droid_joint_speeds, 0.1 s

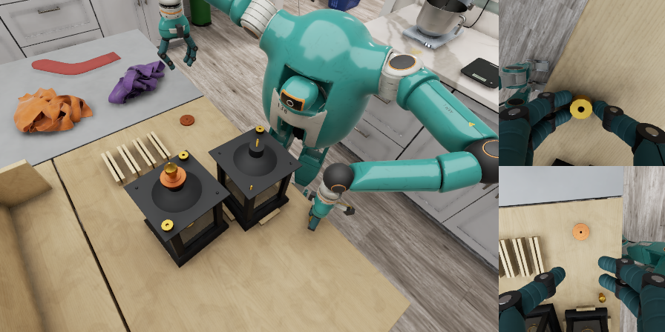R joints 146 115 -113 129 -65 101 63, 271 -376 268, 0 0 -100, -93 37 0, 37, tips 0 -28 146, 12 26 147, -12 27 147. L joints 88 69 -92 118 -95 69 75, 389 218 18, 0 0 -100, 99 11 0, 23, tips 0 21 146, 12 -19 147, -12 -19 147. Torso joints 480. Base. Camera 827 197 770, -53 -27 -80, -53 85 7

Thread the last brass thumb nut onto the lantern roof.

[0.00, 0.00, 0.00, 0.00, 0.00, 0.00, 0.00, 0.71, 0.000, 0.000, 0.000, 0.000, 0.000, 0.000, 0.000, 0.000, 0.000, 0.00, 0.00, 0.00, 0.00, 0.00, 0.00, 0.00, 0.97, 0.000, -0.016, 0.000, 0.000, 0.016, 0.000, 0.000, 0.017, 0.000, 0.000, 0.000, 0.000, 0.00]
